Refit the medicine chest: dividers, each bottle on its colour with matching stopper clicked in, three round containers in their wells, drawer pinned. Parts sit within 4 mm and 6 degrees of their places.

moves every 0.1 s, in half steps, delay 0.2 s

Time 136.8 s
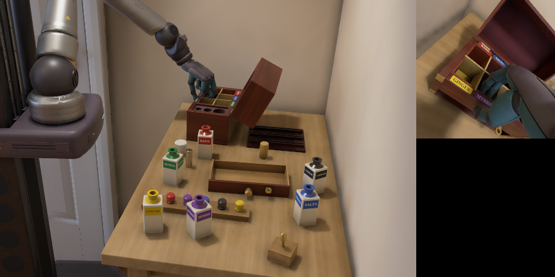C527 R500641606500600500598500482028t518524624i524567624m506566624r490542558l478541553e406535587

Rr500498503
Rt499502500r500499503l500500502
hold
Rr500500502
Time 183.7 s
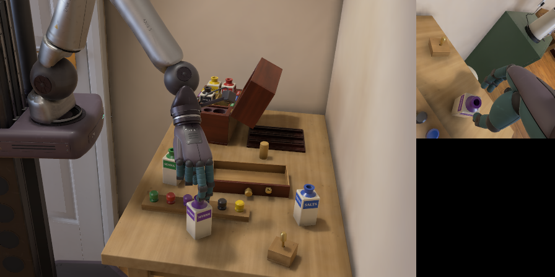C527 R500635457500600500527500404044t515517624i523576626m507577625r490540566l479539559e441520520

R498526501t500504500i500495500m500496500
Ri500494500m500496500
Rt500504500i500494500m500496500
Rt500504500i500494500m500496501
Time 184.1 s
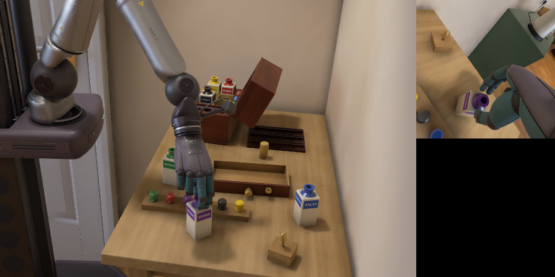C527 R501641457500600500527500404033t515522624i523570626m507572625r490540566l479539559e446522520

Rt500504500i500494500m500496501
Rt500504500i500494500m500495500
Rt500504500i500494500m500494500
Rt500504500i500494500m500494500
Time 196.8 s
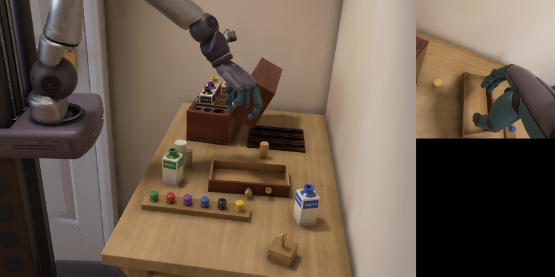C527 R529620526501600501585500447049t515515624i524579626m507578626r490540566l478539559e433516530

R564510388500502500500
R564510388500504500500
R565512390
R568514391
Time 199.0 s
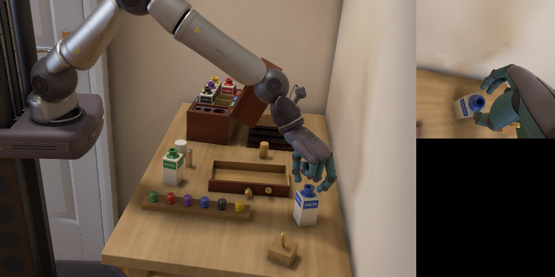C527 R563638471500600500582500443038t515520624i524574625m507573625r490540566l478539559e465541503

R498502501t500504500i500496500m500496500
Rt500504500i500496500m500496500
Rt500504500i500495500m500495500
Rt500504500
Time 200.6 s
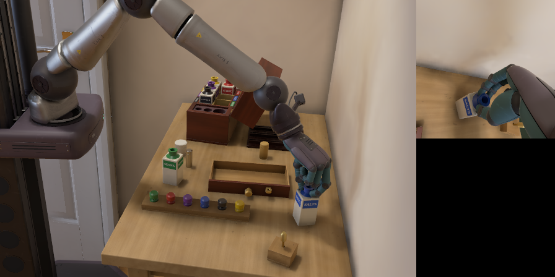C527 R563640471500600500582500443015t515530624i524560626m506560625r490540562l479539556e465541503

R497476499
Rt501515496i499493498m500492497r500501497l500500498
Rt501517495i498492497m500491496l500501498
Rt501519494i498491497r500501498
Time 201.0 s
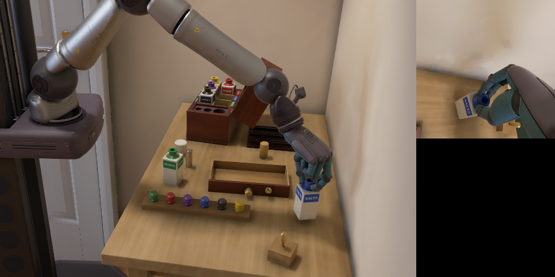C527 R563636471500600500582500443015t515530624i524560626m506560625r490540559l479539553e464540503

Rm499490496r500501498l500501499
Rl500501499
R495486503r499501499l500501499
R490464511
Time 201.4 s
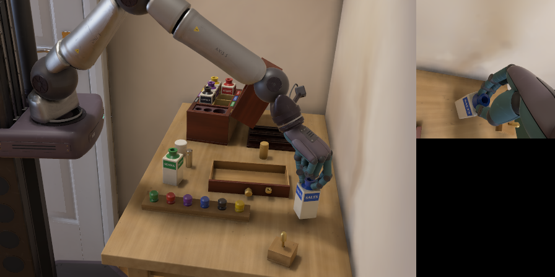C527 R563636471500600500582500443015t515530624i524560625m507560626r490541557l478541552e464540502

R478440528499504498500
R461426551500508500500
R443424571500510500500
R433430585498512501500
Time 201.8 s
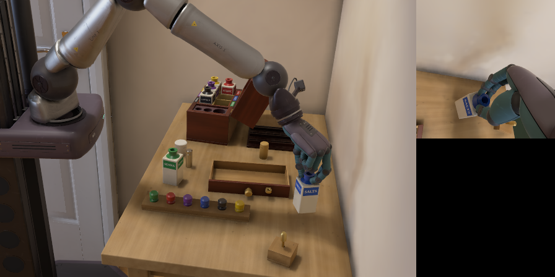C527 R561630474500600500581500442015t515530624i524560625m506560626r490542556l478541551e459534506

R426438589498512501500
R425446595498512501500
R424452596500514500500
R424456596498514501500
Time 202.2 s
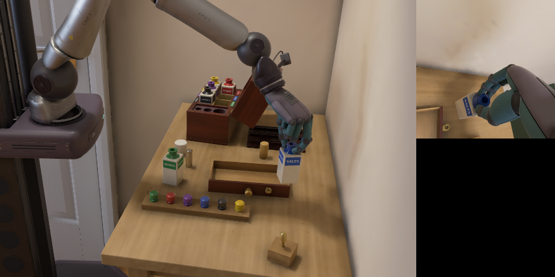C527 R550618488500600499577499436015t515530624i524560625m506560626r490542556l478541551e448524519

R423460599499514503500
R426462599499514503500
R428464603501514502500e437478524
R432468605500512500500e444482517
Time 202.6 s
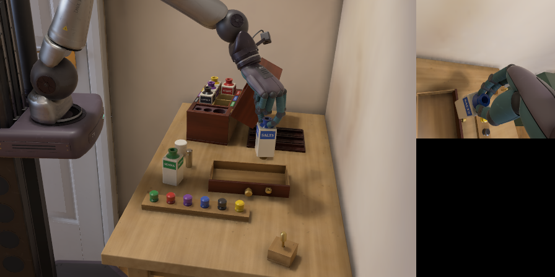C527 R535610508500600499571499429015t515530624i524560625m506560626r490542556l478541551e435517528

R437470609498512501500
R443474615498512501500
R449478618498512501500
R456482621500512500500
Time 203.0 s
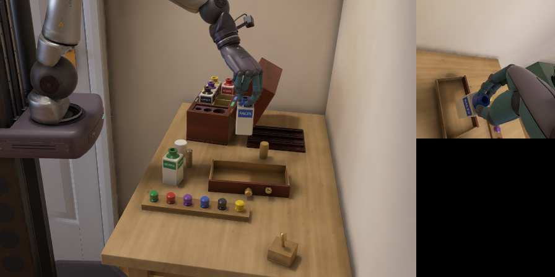C527 R525605524500600498566499425015t515530624i524560625m506560626r490542556l478541551e426514531

R462486623501510502500
R471490625501510502500
R479496627499508503500
R487500629498508501500
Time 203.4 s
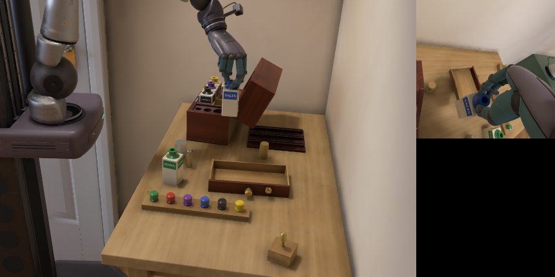C527 R518603546500600498561499420015t515530624i524560625m506560626r490542556l478541551e426515535

R496506628500508500500
R500510628500508500500
R504514625500506500500
R507518626500506500500
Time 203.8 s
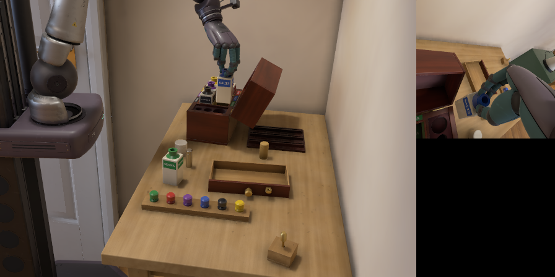C527 R517603569499600497556498417015t515530624i524560625m506560626r490542556l478541551e435519543

R507524623500506500500
R507530619500506500500
R505536597e547554563
R501542566502504499500
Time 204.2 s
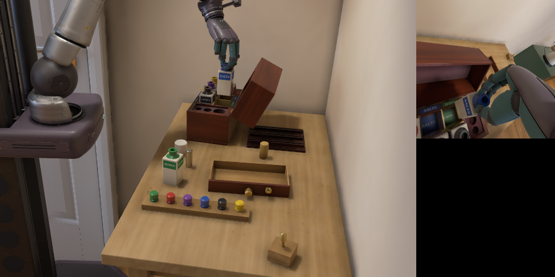C527 R518607591498600496553498415015t515530624i524560625m506560626r490542556l478541551e445527556

R500536533
hold
hold
hold
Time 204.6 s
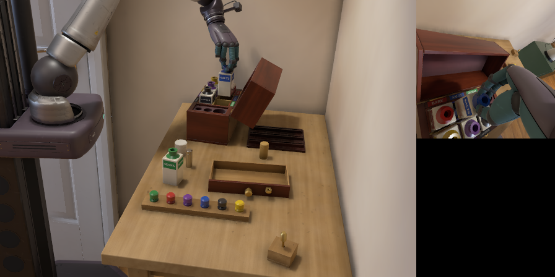C527 R519614602498600497551498414015t515530624i524560625m506560626r490542556l478541551e450533562

hold
hold
R498498497
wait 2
R500500496500498500500
R500504496498496501500
R500508496
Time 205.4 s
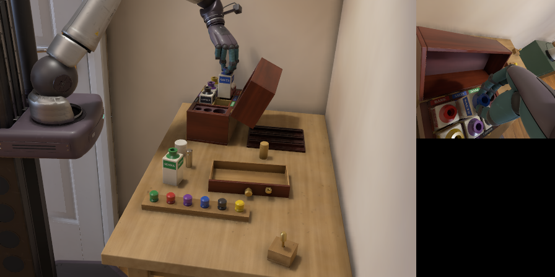C527 R519614602499600497551498414015t515530624i524560625m506560626r490542556l478541551e450533562

R498510497
R498512497
R496512498
R497512499
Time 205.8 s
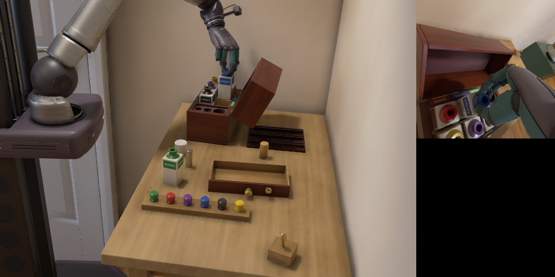C527 R519616602498600496553498415015t515530624i524560625m506560626r490542556l478541551e450533563

R497510499
R499510498
R498510497
R498512497
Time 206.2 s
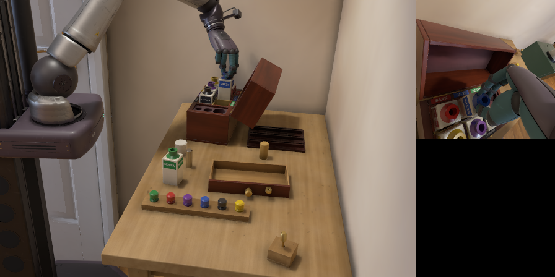C527 R519619602498600496553498415015t515530624i524560625m506560626r490542556l478541551e451534563

R498510497
R499510498
R499510498
R499512498
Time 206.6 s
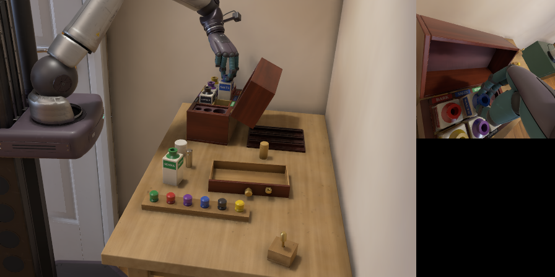C527 R519621602498600496553498415015t515530624i524560625m506560626r490542556l478541551e451534564

R497512499
R496512498
R498510497
R498510497
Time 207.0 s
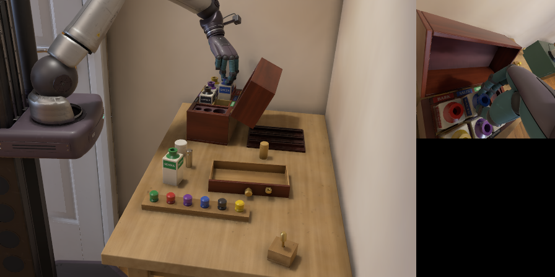C527 R519623602498600496553498415015t515530624i524560625m506560626r490542556l478541551e452535564

R499510498
R499512498
R499512498
R498510497
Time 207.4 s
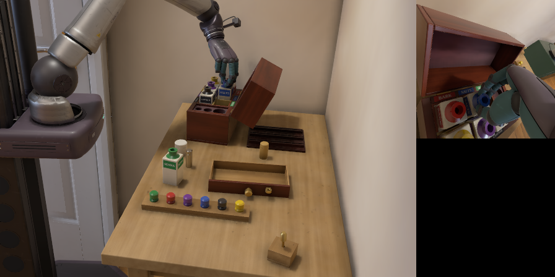C527 R519626602498600496553498415015t515530624i524560625m506560626r490542556l478541551e452536565

R496510498
R496508498
hold
R499498498
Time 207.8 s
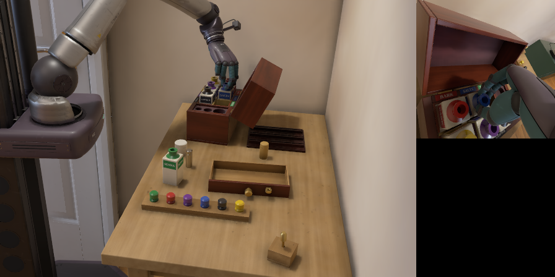C527 R519628602498600496553498415014t515530624i524560625m506560626r490542556l478541551e453536565

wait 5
Rt501513497i499494498m499493497r500501500
Rt500504499i500498499m500498499
Rt500499500i500501500m500501500r500499500
Rt500497500i500504500m500504500r500499500
Rt500495500i500506500m500506500
Rt500494500i500507500m500508500r500498503l501498502
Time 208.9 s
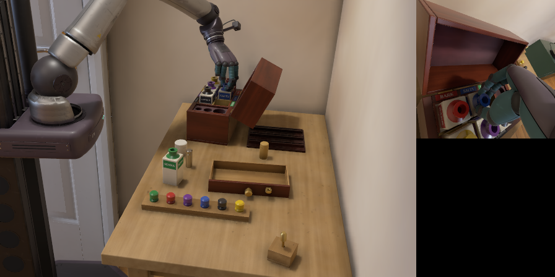C527 R519628602498600496553498415018t515529625i524561625m506561626r490542556l478541551e453536565

Rt500496500m500505500r500499506l501498505
Ri500502500l500499504
Rt500501500r500500503l500500503
Rm500499500r500500502l500500502
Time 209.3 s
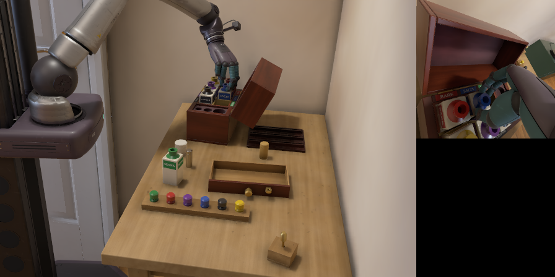C527 R519628602498600496553498415030t515524624i524569625m506569626r490540560l479539554e453536565

Rr500500502
Rt501502500r500500502l500500502
Rr500500502
Rr500500502l501500502
Rm500501500r500500502
R496486498t500489500i500510500m500511500
R498464497t500487500l500500501
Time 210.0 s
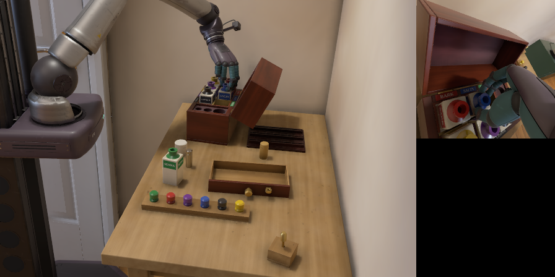C527 R519628602498600496553498415028t515525625i524569625m506569626r490540566l479539559e453536565

R491450478t500490500
R482446450501502497500t500497500
R472460416502504499500
R466476394502506499500
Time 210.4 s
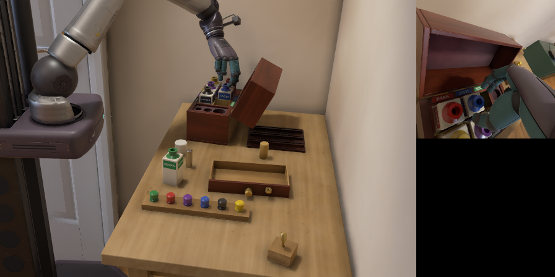C527 R518621599498600496552498415049t515514625i524578625m506579626r490540566l479539560e450532562

R461494383500508500500
R460504381500508500500
R457510380500508500500
R457512380502508499500
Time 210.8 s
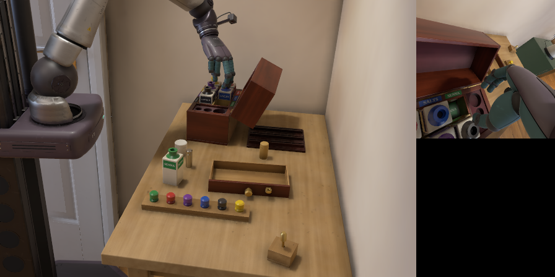C527 R512619580499600497549498413049t515515625i524578625m506579626r490540566l479539560e441523551

R454512380502506499500
R453510381502508499500
R451510382500508500500
R449510383500508500500
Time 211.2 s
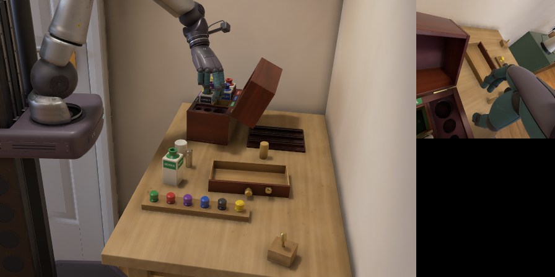C527 R505621559500600498545499411049t515515625i524578625m506579626r490540566l479539560e432518542

R448512384500508500500
R448512384502508499500
R446512385502508499500
R446514385502508499500
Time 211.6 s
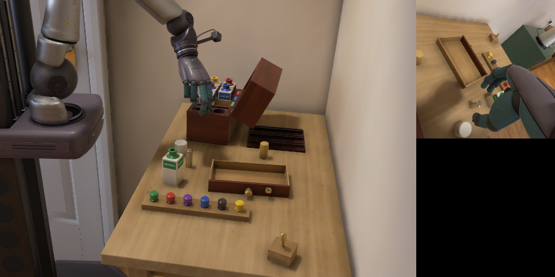C527 R495624537500600499540499408049t515515625i524578625m506579626r490540566l479539560e422514535

R445520388500508500500
R446528390500508500500
R453536407500506500500
R464542433500504500500
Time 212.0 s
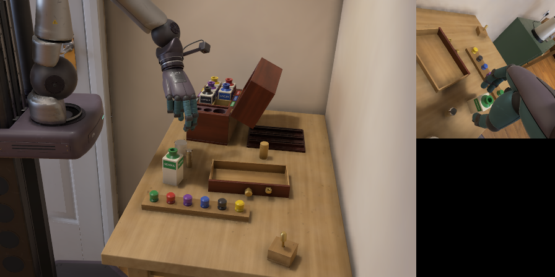C527 R487627520500600500536500407049t515515625i524578625m506579626r490540566l479539560e414513531

R480534461500504500500
R491520482500502500500
hold
hold
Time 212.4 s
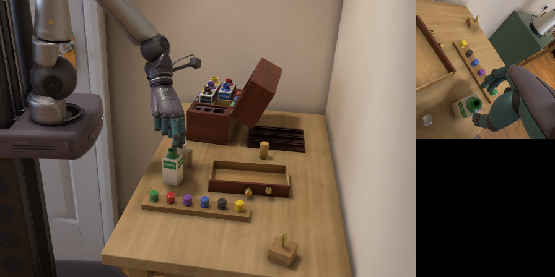C527 R483633511500600500534500406049t515515625i524578625m506579626r490540566l479539560e415513530

R497500499
hold
R498504501t500506500i500495500m500494500
R498516501
R497532502t500506500i500495500m500494500
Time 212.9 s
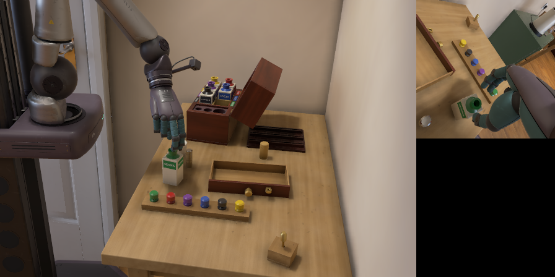C527 R482633511500600500534500406047t515516625i524578625m506578626r490540566l479539560e415513531

R498540501t500505500i500495500m500494500
R498538501t500505500i500495500m500494500
R500524500t500505500i500495500m500494500
Rt500505500i500494500m500494500
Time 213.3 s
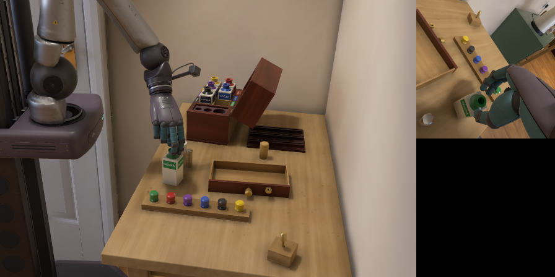C527 R482639512500600500534500406032t515523625i524571626m506569626r490540566l479539560e422514532

R497502499t500505500i500495500m500494500
R497500499t500505500i500494500m500494500
Rt500505500i500494500m500494500
Rt499505500i500494500m500499499
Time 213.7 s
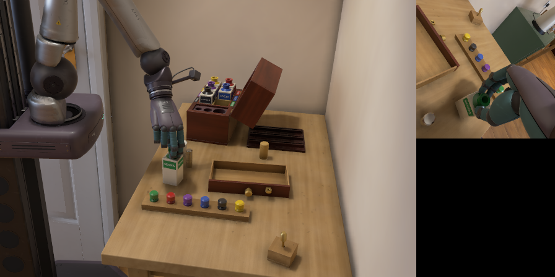C527 R482641512500600500534500406019t516529625i524564626m506563626r490540566l479539560e424514533

Rt499501500i500494500
Rt500507498i499497499m500495498
Rt501513496i499495498m500491497r500500497l500500497
Rt502516495i499495497m500491497l501500497
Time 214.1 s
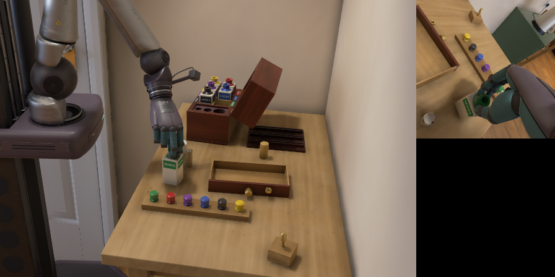C527 R482641512500600500534500406016t515530625i524560626m506561626r490540566l478539560e424514533

Rr500500497
Rr500500497l501501498
Rt501514496m499491497l501501498
R499496498i498494498r500500497l500500498
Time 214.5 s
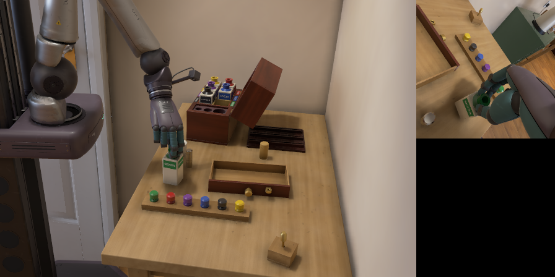C527 R482641512500600500534500406014t516531625i524560625m507561626r490540563l479539556e424514533

R499488498r500500497l500500498
R499480498
R499472498r500501497l500501498
R497472499
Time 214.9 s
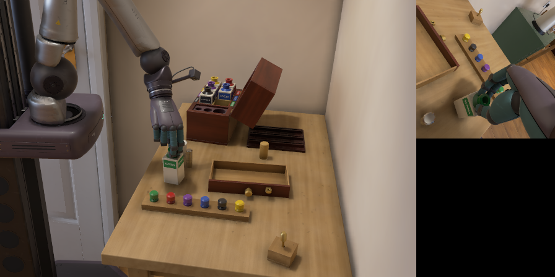C527 R482640512500600500534500406014t516531625i523560625m506561626r490540559l479540554e422514532

R499480498m500491496l500501498
Rt501516495i499493498m500490496r500501499
R499496498t501518493i499492497m500489495r500501499l500501499
Rt501519493i499491497
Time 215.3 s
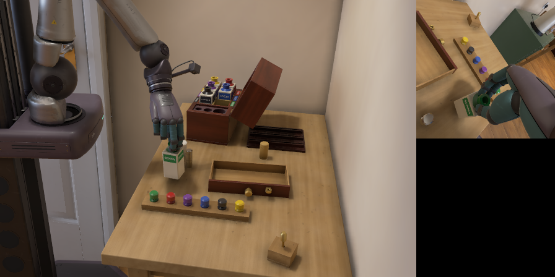C527 R482636512500600500534500406014t516531625i523560625m506561626r490541557l478541552e418513531

Rr500501499
hold
hold
hold
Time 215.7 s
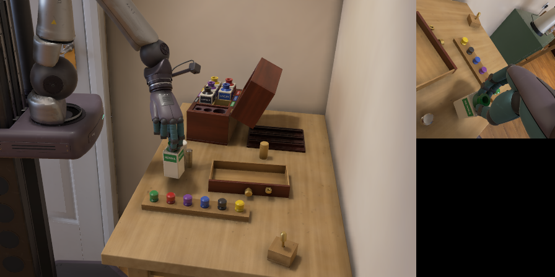C527 R482636512500600500534500406014t516531624i524560625m507561626r490542556l478542551e418513531

R499500498
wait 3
R507476507
R518452517500498500500
R539428535
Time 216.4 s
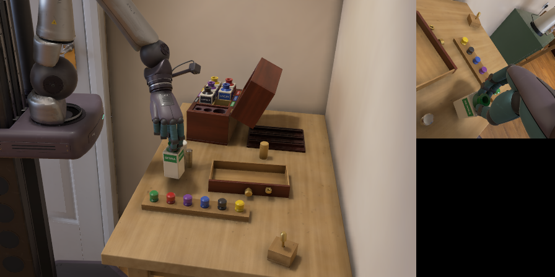C527 R482636512500600500534500406014t516531624i524560625m507561626r490542556l478542551e418513531

R558420551
R574420564498498501500
R579424573
R580430582
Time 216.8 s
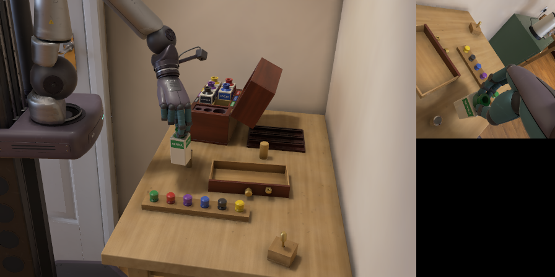C527 R490624518500600500535500406014t516531624i524560625m507561626r490542556l478542551e414513531

R577436588501498502500
R571444597499496503500
R562452605
R550462615498496501500e560518531
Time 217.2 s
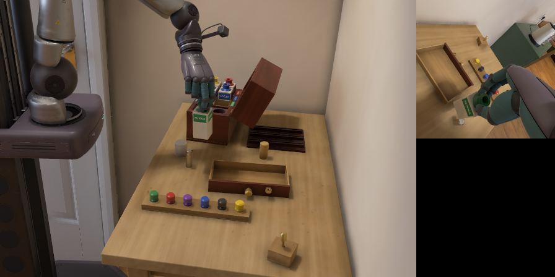C527 R504612533499600499536499407014t516531624i524560625m507561626r490542556l478542551e422514534

R538472620498496501500
R528482627498496501500
R518490629497496502500
R511498633497496502500
